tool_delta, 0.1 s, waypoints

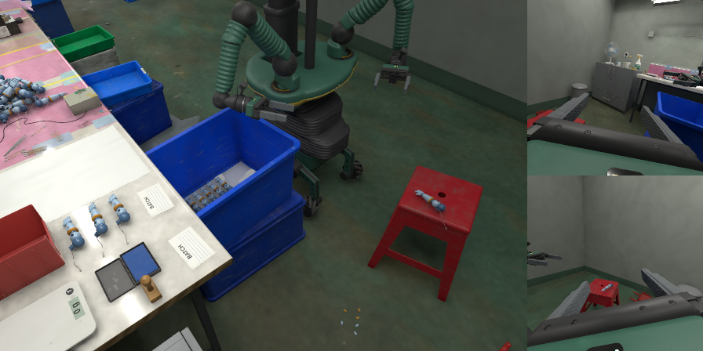R 46 786 1109, 95 7 -31, -28 -29 -92, 110. L 491 850 1347, -37 7 -93, -93 3 37, 110. Base. Camera 1617, -4 71 71, 100 5 0

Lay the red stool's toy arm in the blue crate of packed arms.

R501500500500500500500 L500500499500500500500 B493495505
